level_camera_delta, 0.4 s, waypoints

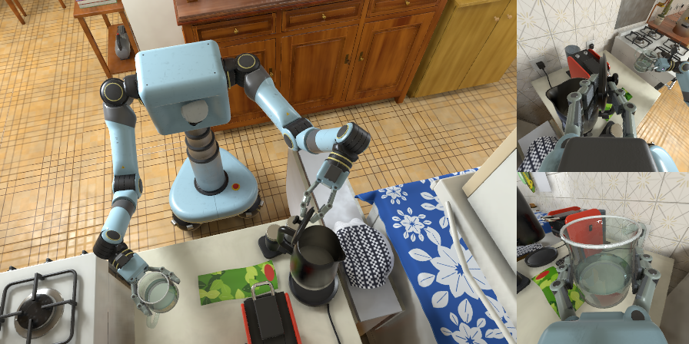R -288 980 238, 77 13 -62, -63 0 -78, 89. L 100 795 385, -52 40 -75, -85 -13 52, 14. Camera 1948, -3 84 55, 100 3 0

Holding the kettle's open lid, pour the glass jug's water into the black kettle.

R532481499501487500471 L419475513506535495494
